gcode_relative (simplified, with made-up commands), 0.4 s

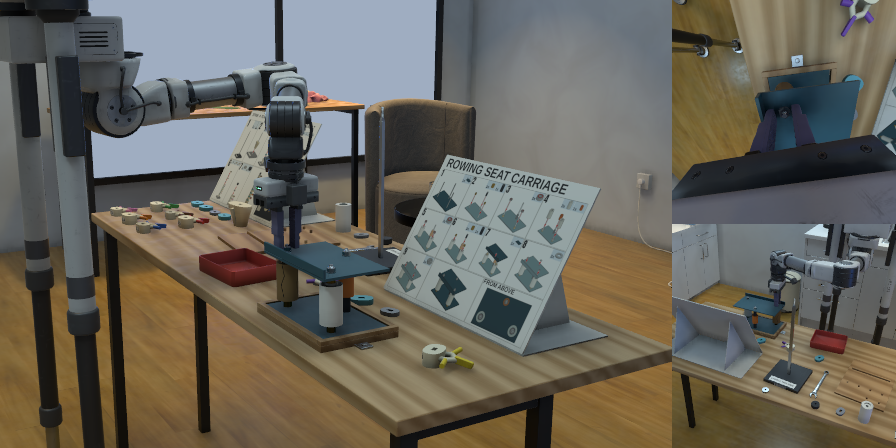R 448 -330 138, 0 1 -100, 100 8 0, 23. Base. Camera -299 -1731 539, 51 83 -23, 85 -52 0

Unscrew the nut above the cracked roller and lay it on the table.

G91 G1 X-0.5 Y-0.3 Z-0.1 A0.0 B0.0 C0.0 S8.7
